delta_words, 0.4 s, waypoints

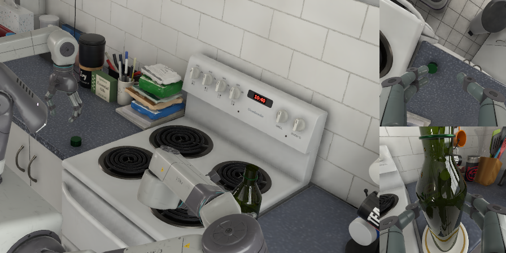R 221 799 1089, 92 30 25, 26 0 -97, 67, tips 0 -43 145, 12 41 146, -12 41 146. L -312 850 1574, 0 100 0, -94 0 33, 53, tips 0 35 145, 12 -34 147, -12 -34 147. Camera 964, 5 47 88, 99 -11 0

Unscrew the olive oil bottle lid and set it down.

R right 0 tipaway 0 close 15t500534491i500471493m500472494 L left 17 up 20 near 4 tipaway 0 close 1t500500500i500500500m500500500
